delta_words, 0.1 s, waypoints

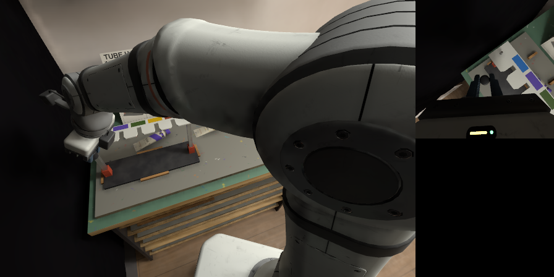R -299 399 297, -44 90 8, 20 1 98, 21. Base. Head 14 49. Camera 624, 0 75 66, 100 0 0

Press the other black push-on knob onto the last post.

R left 28 up 41 away 45 tipaway 0 close 20 B500500500 E499500
